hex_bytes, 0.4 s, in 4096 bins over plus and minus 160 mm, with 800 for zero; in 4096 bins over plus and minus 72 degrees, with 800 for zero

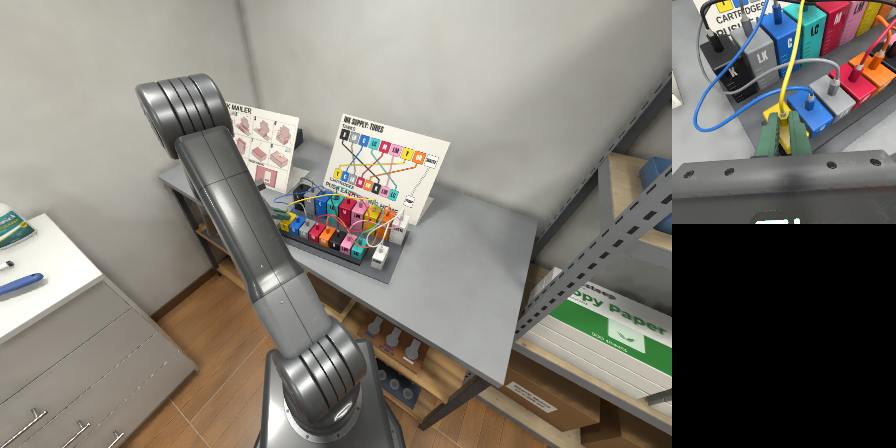R -170 598 652, 65 62 44, 56 1 -83, 11. Base. Head -7 44. Camera 672, 0 70 71, 100 0 0

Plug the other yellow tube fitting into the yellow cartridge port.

800800800800800800CF5800800800800800
